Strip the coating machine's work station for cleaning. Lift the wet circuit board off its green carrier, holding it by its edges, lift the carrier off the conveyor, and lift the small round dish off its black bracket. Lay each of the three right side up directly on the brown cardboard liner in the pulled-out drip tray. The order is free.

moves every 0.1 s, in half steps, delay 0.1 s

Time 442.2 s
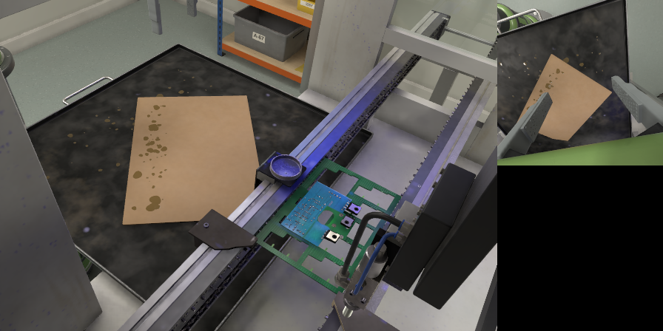C546 R465618474500600500558500582104

hold
R509506464492492498500
R522514407480478496500
R528516367470466493500
R528514358466462495500
R527508360465460497500
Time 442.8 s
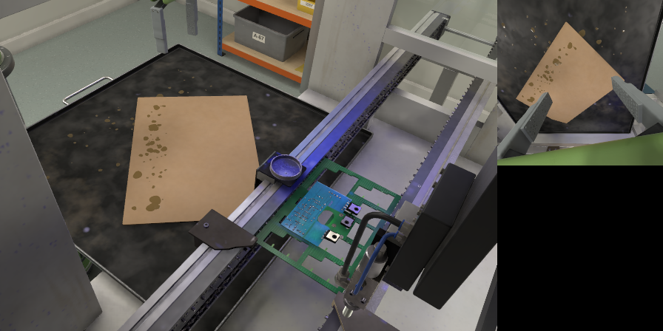C546 R470621449506598482539515591104

R527504360463456500500
R528500358461450504500
R530496359459446507500
R529492368460444510500
R531490378458444514500
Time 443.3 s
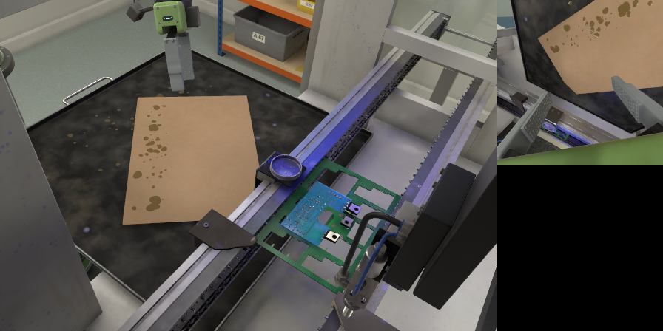C546 R477620412517588455495547588104

R533488390459444516500
R536486401461444517500
R537484411462444520500
R539484421462446520500
R543484430462446523500
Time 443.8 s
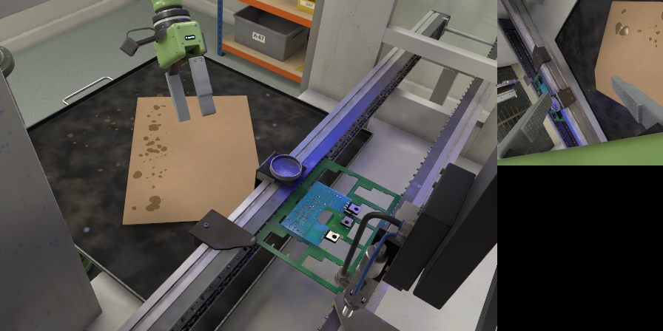C546 R487617386531572438447567552104

R545484438461446524500
R547484448461446524500
R547486455461446524500
R548488462461448524500
R550490468461450524500
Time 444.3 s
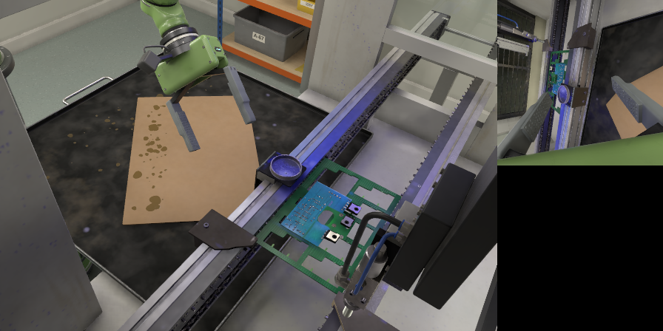C546 R499613373548559435419559493104

R550492475461452524500
R552492481460452526500
R552494488458452527500
R552496492459452525500
R552498497459452525500
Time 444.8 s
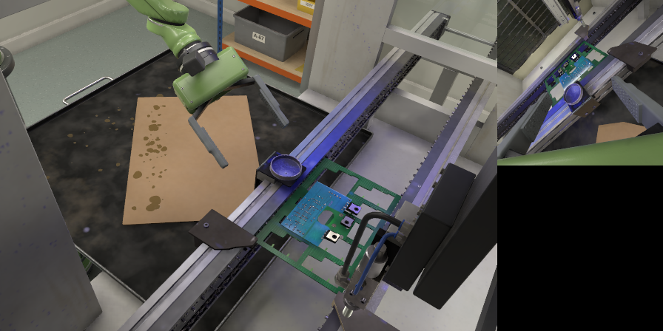C546 R513612368564549440424525440104

R550500500458454527500
R538500502467466518500
R518498501485484506500
hold
hold
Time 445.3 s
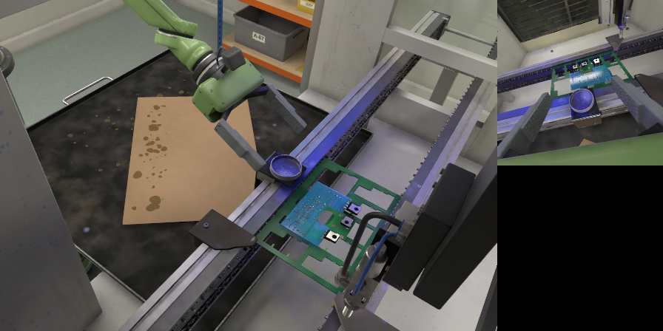C546 R521612368572545447440500420104

R502502501500500500464
R512516495499500497500
R524532490497498496500
R529542489496496495500
R525538491497496494468
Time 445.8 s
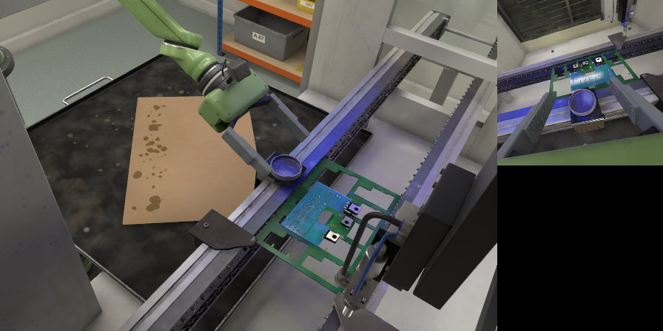C546 R525618366573543447441500419083

R516530495
R508518498
hold
hold
hold
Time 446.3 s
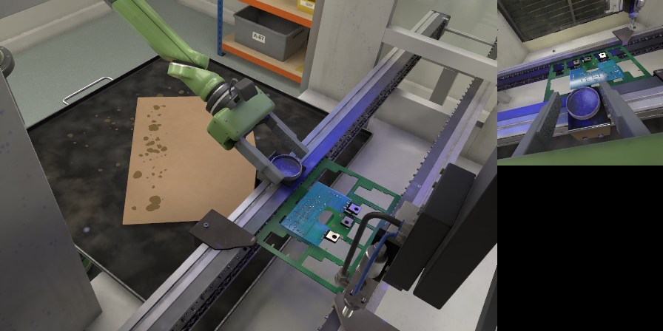C546 R527622366575541447442500418064

R500500500500500500483
hold
hold
hold
hold
hold
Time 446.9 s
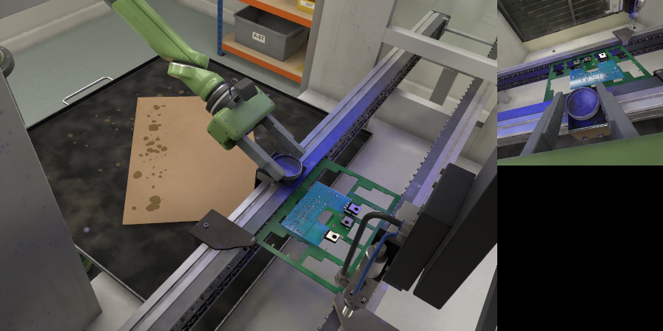C546 R527622366575541447442500418051

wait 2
R494486503
R488472509
R487472520
R487484532500502500500
R484494555
R477502574499500502500
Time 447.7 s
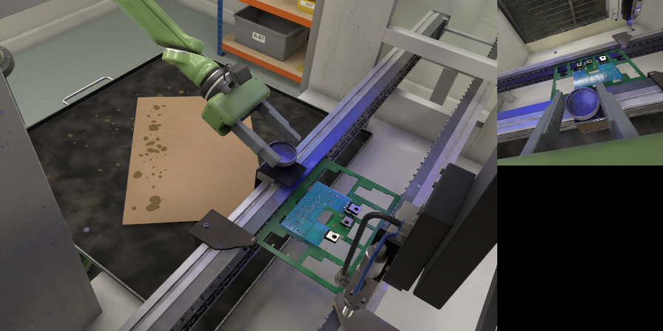C546 R524617371574541447442500419051

R472506588499498502500
R468510592502496501500
R465514593502496501500
R466518591500496500500
R471526591500494500500
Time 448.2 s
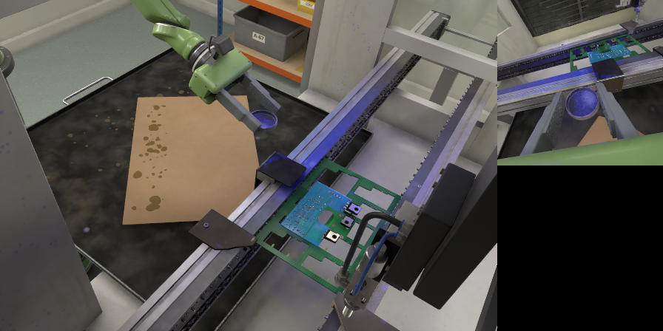C546 R516619395575541449444500417051

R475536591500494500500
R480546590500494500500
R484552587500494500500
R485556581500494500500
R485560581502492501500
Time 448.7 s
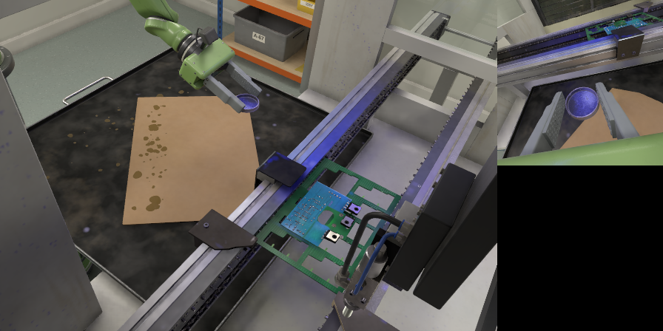C546 R510631419578541453448500414051

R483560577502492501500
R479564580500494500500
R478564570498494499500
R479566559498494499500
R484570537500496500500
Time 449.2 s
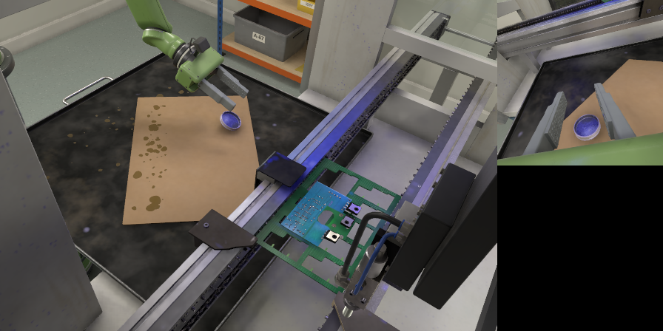C546 R505647439581541457453500412047

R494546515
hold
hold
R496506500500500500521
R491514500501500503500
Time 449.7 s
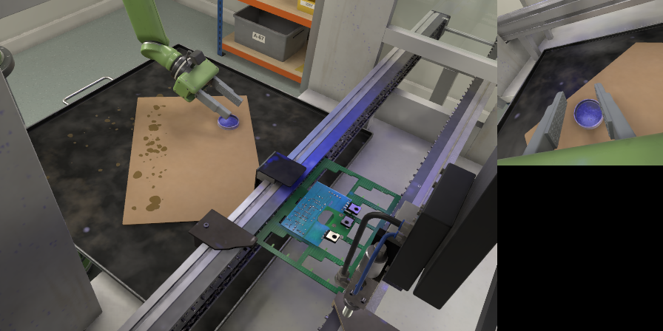C546 R503655443581541458454500411047

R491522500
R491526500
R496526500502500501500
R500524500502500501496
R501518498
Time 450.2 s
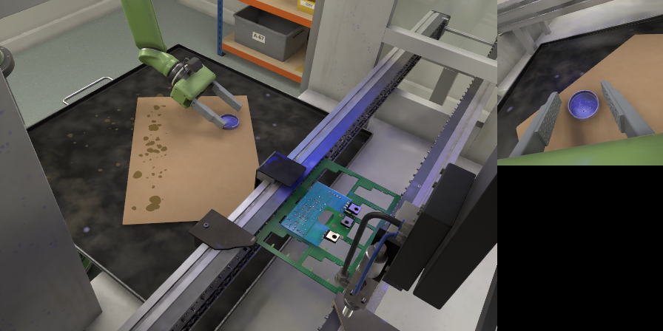C546 R501661443581542459455500411068

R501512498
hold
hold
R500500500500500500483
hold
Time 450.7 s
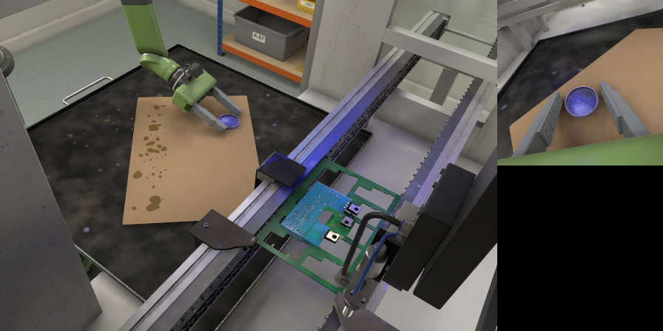C546 R501664442581542459454500411061

hold
hold
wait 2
R502490501
R504484502
R506486501
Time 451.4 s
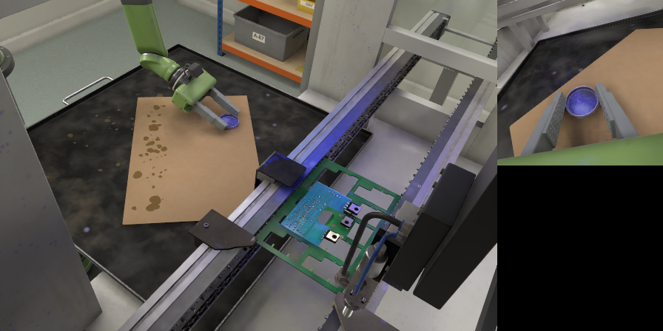C546 R502662443581542459454500411050

R509492500
R509502500
R504512500
R502514501
R500512500500500500510
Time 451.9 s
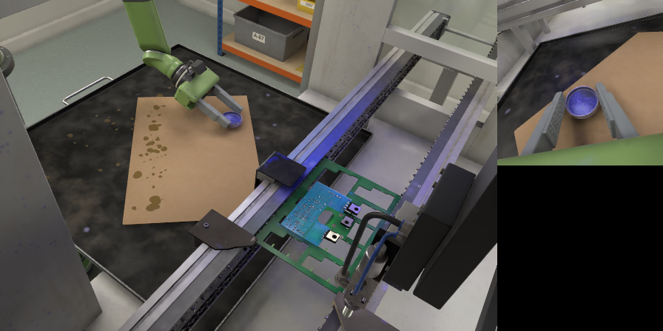C546 R503662443581542459454500411050

hold
hold
hold
hold
hold
R499472502
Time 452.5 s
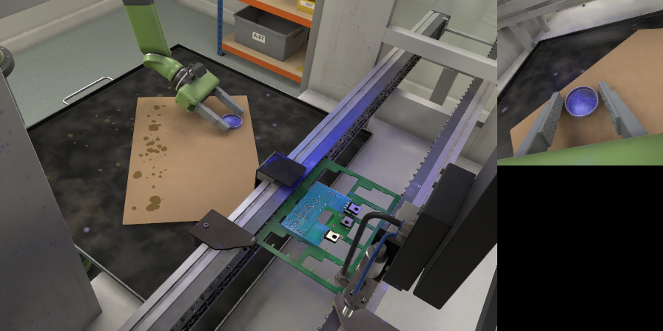C546 R503663443581542459454500411060

R496444500
R493438484499500502500
R488444464497502501540
R481442446497504501540
R475436434497506501540
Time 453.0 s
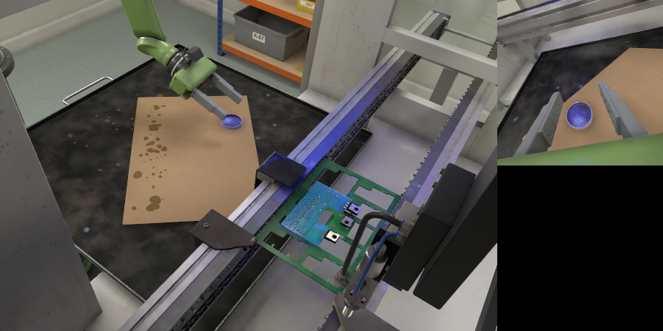C546 R501648436580542457453499412060

R469434428496506503540
R464436425495506502540
R458440427495504502540
R454442427497506501540
R451446423496508503535
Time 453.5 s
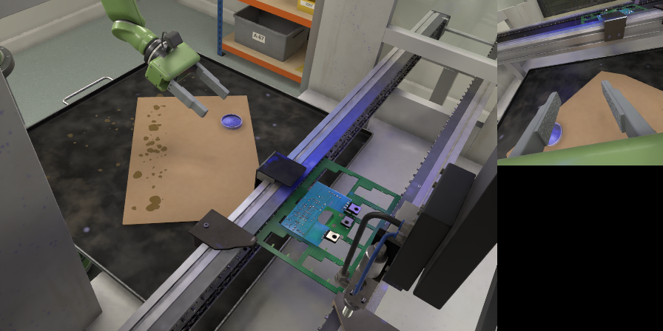C546 R490631416577542452449495414082

R457450420494508503500
R473458412494510503500
R490468406495512504500
R513476402497512505500
R528484404497510505500
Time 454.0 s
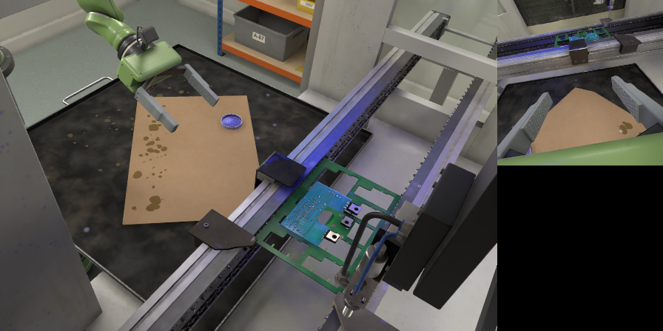C546 R485621392571543444442490419104

R539492405497510505500
R544496408497508505500
R545494410498506504500
R543492409499506502500
R540492406499506502500
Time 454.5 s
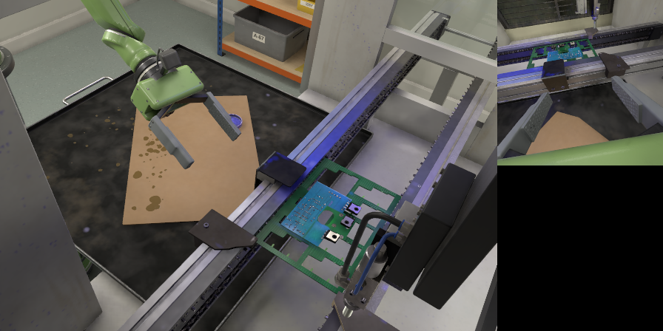C546 R496619367565545438437486424104

R537490404
R532490408
R531492414498502499500
R531500431498500499500
R534508443498498499500
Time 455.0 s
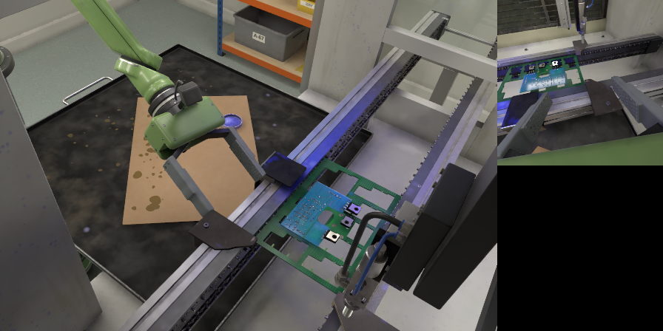C546 R505617343564544437436485425104

R540520456498496499500
R542526469500496500500
R528520483500496500500
hold
hold
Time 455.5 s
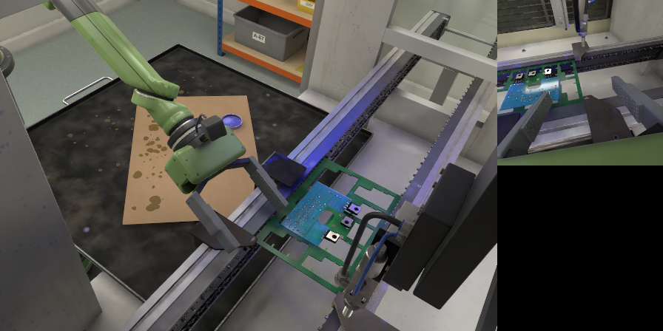C546 R513621336565544439438484423104

hold
R504508497
R506516494
R505518496
R504512497
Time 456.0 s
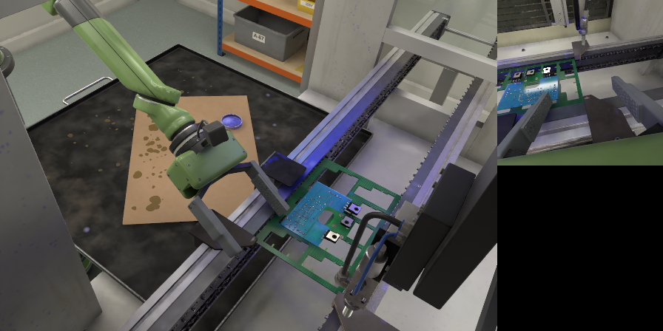C546 R513624335566544439438484423104

R506508497497500496500
R510504494496500495500
R513504493494500494500
R516502495494500494500
R519500503495498493500
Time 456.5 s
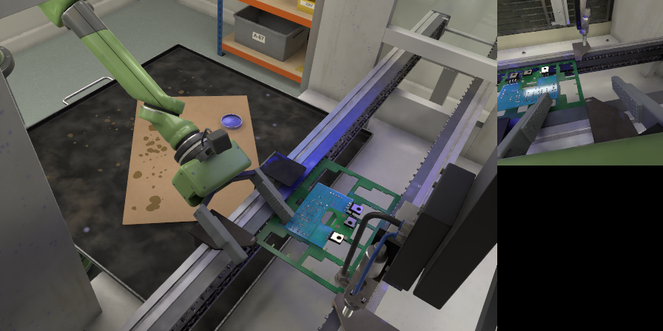C546 R516625334567539437438484424104

R522500514496498495500
R522500519497498496500
R522500519498496499500
R515500510
R506500501
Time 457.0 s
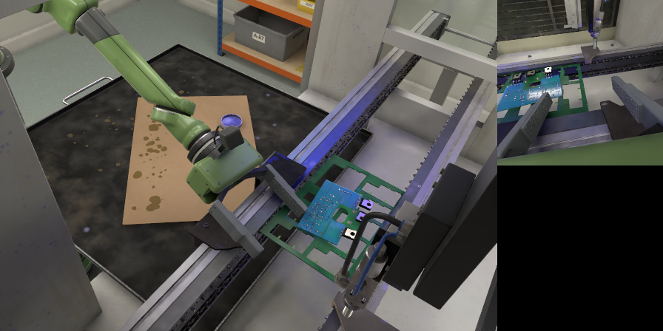C546 R521625338570536438439484422104

R503500495
R502498492
R498488495504500502500
R496480500506500506460
R499484502507500504460
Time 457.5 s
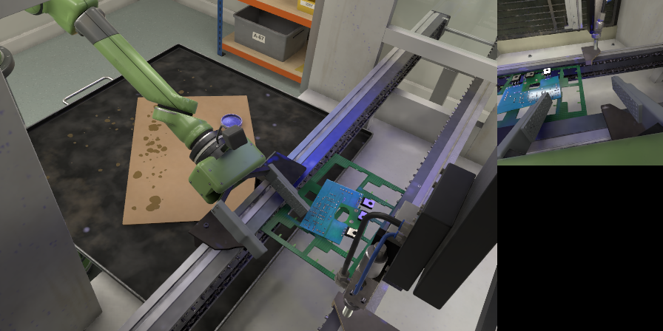C546 R521623337569538439439484422104

R504498505511500501460
R508508507513502501500
R511510508516502500463
R513510509516500500500
R510508508513500501500
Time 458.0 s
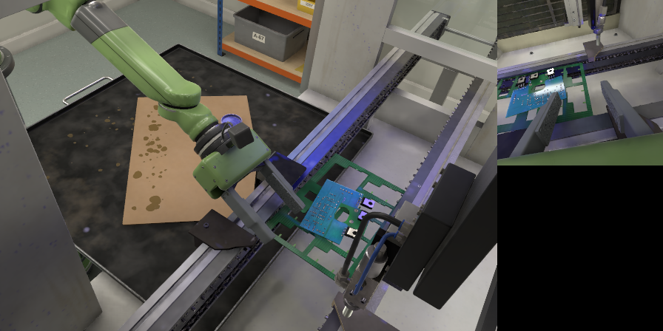C546 R524624338568546443439494421057

R506506506512500500500
R506504506509500500500
R506504506507500499500
R504504505504500500500
hold
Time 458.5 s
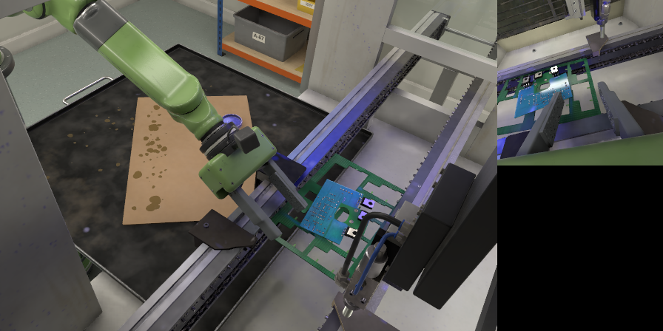C546 R525625340569550447439500421057

hold
hold
R498510499502500501500
R497520501
R500524500
R502520501
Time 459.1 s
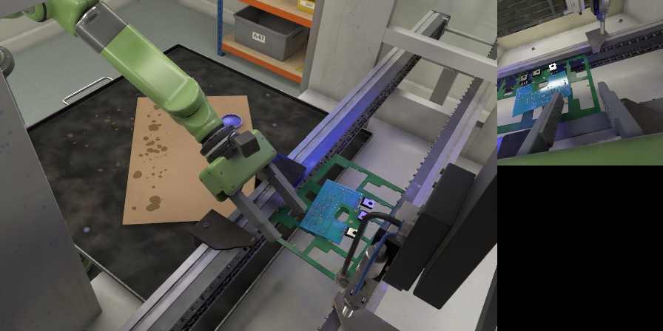C546 R525628340568551447439500421057

R503514499
R501508498
hold
R498504499502500501483
hold
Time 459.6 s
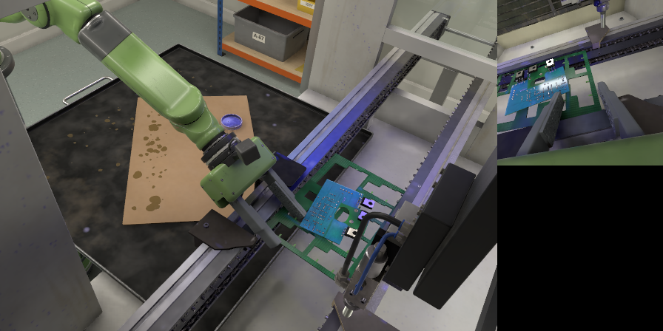C546 R525630340568550447439500421057

R498504499500500500500
hold
hold
hold
hold
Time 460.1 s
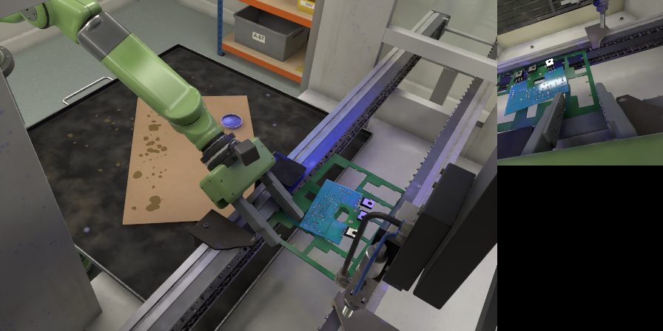C546 R525630339568550447439500421049

R503502499
R502502496502500501500
R501498494503500504500
R499494497505500507500
R500492500507500508500
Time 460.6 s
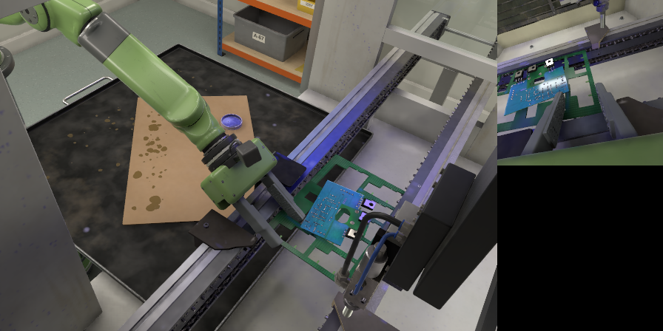C546 R526630339567552448439500421049

R502492501508498507500
R502494501
hold
R501498503
hold
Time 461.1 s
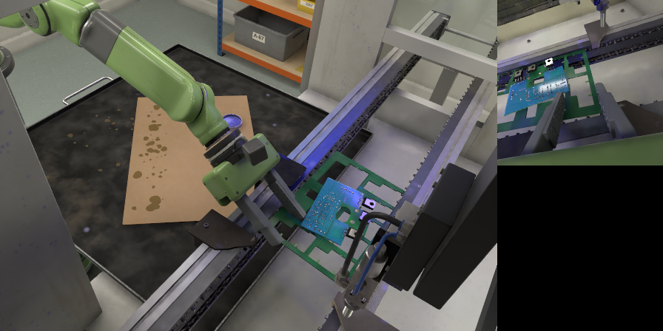C546 R526629339565557450440500420049

hold
hold
hold
R500496500503498499500
R499494502502498501500
R498496504500496500500
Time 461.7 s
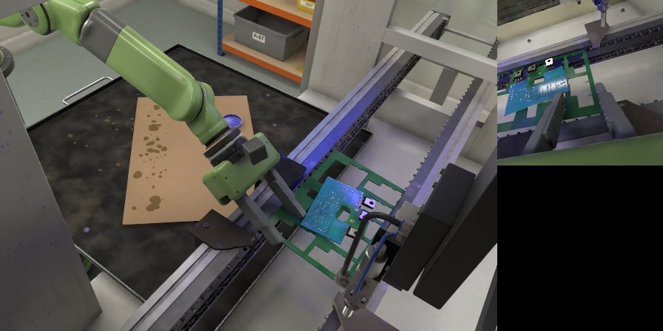C546 R525628339565558451440500420049

R497496505
R495498504501496498500
R498498504499496497500
R499496502497498496500
R500494500497500496500
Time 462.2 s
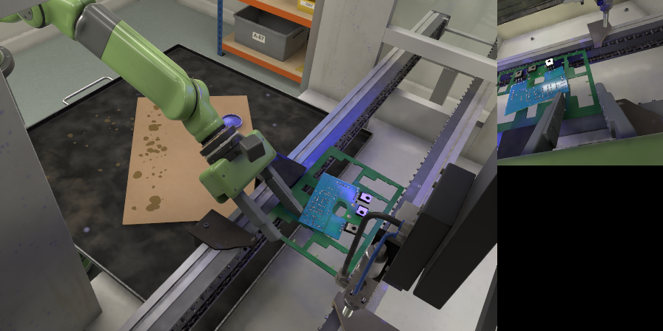C546 R525628340567557453443500418049

R500492500498500495500
R500494500498500495500
hold
hold
R502498501
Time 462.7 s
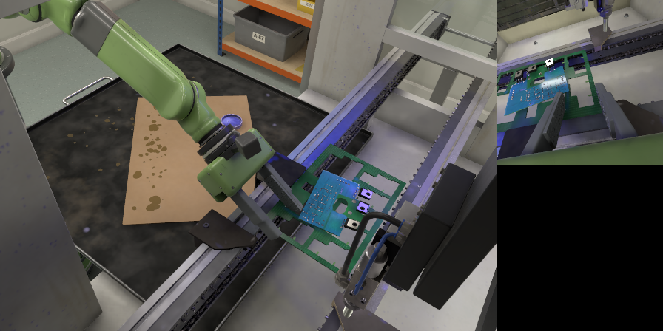C546 R525626340569554452443500418049

hold
hold
R501496498
R505490496499502497500
R502482496
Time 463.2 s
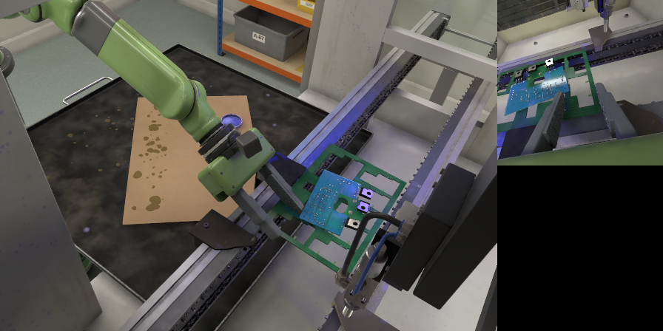C546 R525626340569554452443500418049

R500476500498502499500
R496474503498506499500
R492480507500510500500
R486484508500512500500
R484486509500512500500
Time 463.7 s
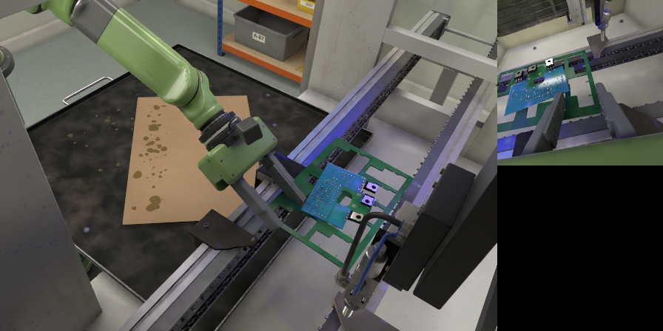C546 R524620340566553447438500421049

R483490511499514497500
R478490515499514497500
R473492520501512498500
R468494526500510500500
R462496532500508500500
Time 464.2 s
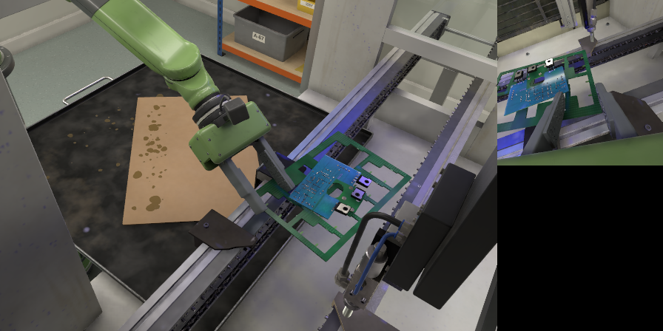C546 R518618345560553440429500429049

R456496538501508498500
R446498544501510498500
R437498552500510500500
R430500557500508500500
R428500561500508500500
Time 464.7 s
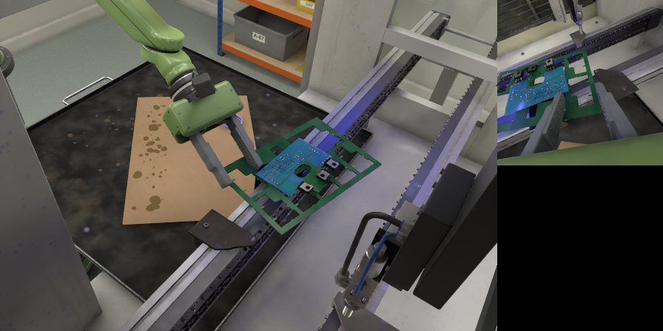C546 R504617357555552435424499435049

R427500563500508500500
R427500563502508501500
R426502560503508499500
R423502561500508500500
R425502562500508500500
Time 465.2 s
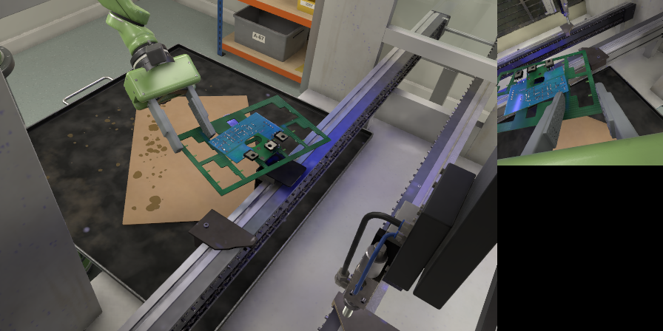C546 R484617373551553432420500440049

R426506560500508500500
R432518556500508500500
R439534553500506500500
R451550544
R466562534502502501500
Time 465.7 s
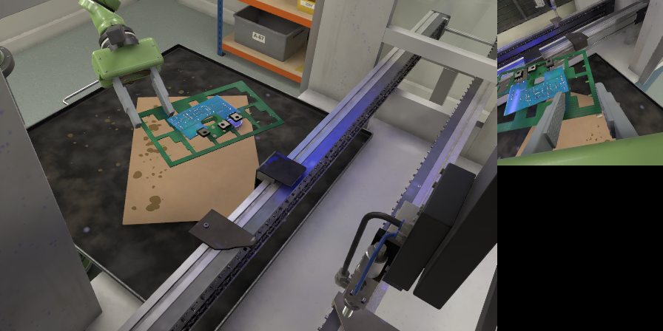C546 R466622389547552429417500444049

R478570524
R485574519
R488576518
R490574515502500501500
R492570510
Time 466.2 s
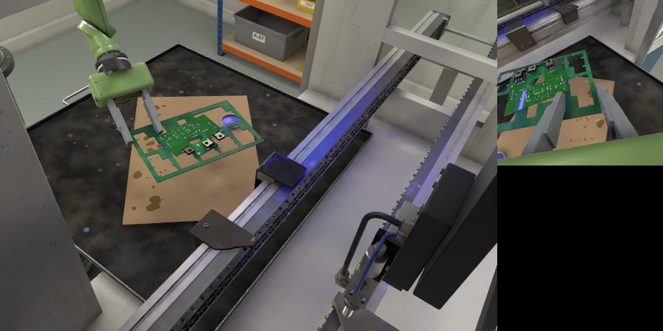C546 R460641395546553429416500445049

R497566505502500501500
R498564504
R499562502504500502500
R500550500
R500534500504500500500
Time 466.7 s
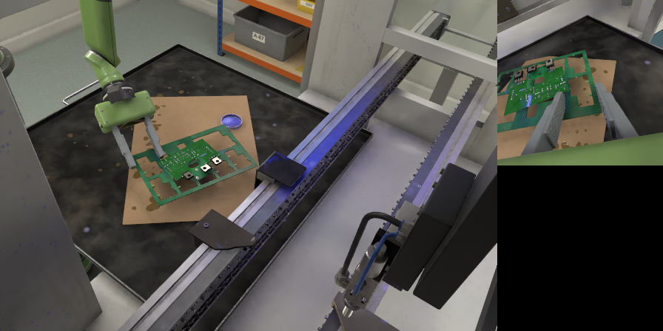C546 R459659396545555430416499445049

R500522500
R500516500
R500508500
R500506500499500502510
R500502500499500502508
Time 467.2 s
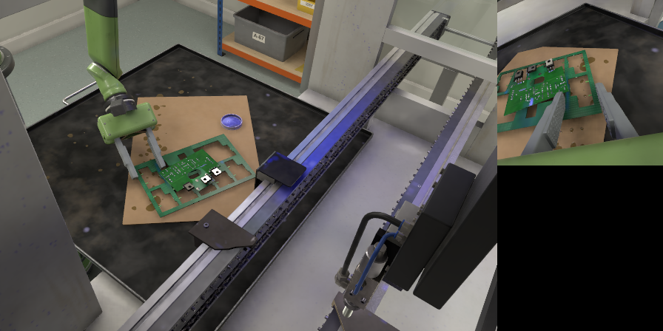C546 R459664396545556431416500445049

hold
hold
hold
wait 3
R500488500
R499472497500502500540
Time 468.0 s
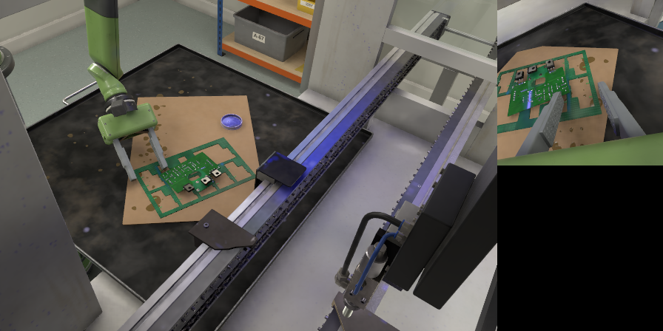C546 R459664396545556431416499445058

R495446484498512504540
R492426468498524508540
R489438462505538512536
R487468465515546515500
R497488485528548511500
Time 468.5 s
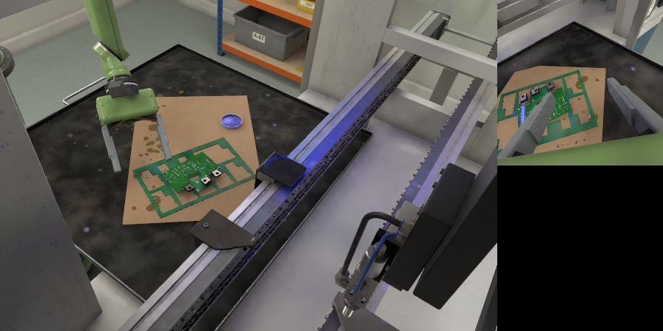C546 R458650389525560424407494464103

R515498506538546501500
R532502517545548488500
R543506521547552480500
R548508520547560478500
R545514518547564478500
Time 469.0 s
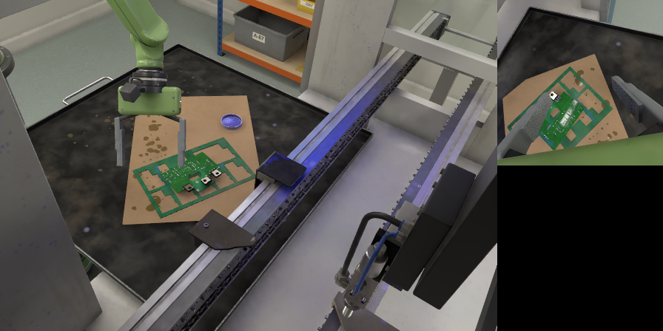C546 R465650391501585447401506509104

R538518518545566481500
R537518520545566484500
R546514528551564482500
R553508532549556481500
R539502521532534488500
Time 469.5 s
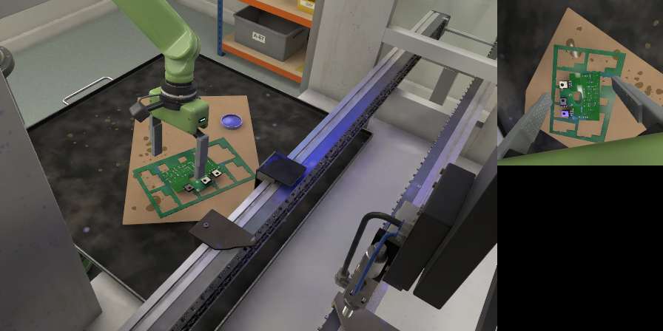C546 R477653397497599490426504567104

hold
R501500503
hold
hold
hold
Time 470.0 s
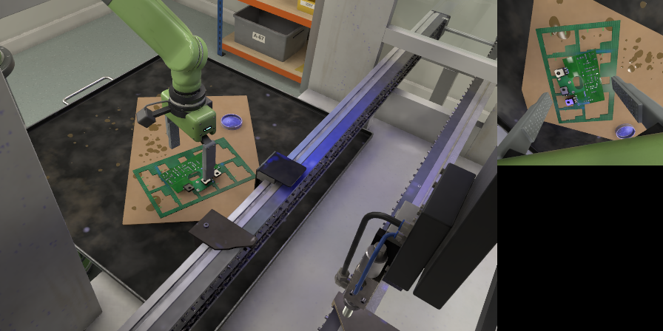C546 R480653399500600500432500574104

R501530498
R501556498500500500494
R501556498
R501536498
R500522500
R500514500
